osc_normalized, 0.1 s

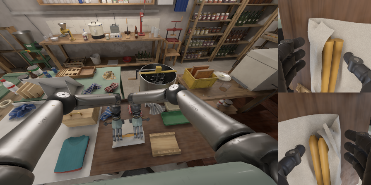R 410 -30 61, -48 -1 -88, -88 -1 48, 69, tips 0 -44 145, 23 43 147, 0 43 147, -23 43 147. L 406 120 62, -51 0 -86, 86 0 -51, 68, tips 0 44 145, 23 -42 147, 0 -42 147, -23 -43 147. Base. Camera 136 -8 816, 68 -8 -73, -11 -99 0

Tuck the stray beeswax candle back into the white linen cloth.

[0.000, 0.000, 0.000, 0.010, -0.022, 0.000, -0.11, 0.000, 0.000, 0.000, 0.000, 0.000, 0.000, 0.000, 0.000, 0.000, 0.000, 0.000, 0.000, 0.001, -0.010, 0.001, 0.002, -0.021, 0.000, -0.09, 0.000, 0.000, 0.000, 0.000, 0.000, 0.000, 0.000, 0.000, 0.000, 0.000, 0.000, 0.000, 0.000, 0.000, 0.000]
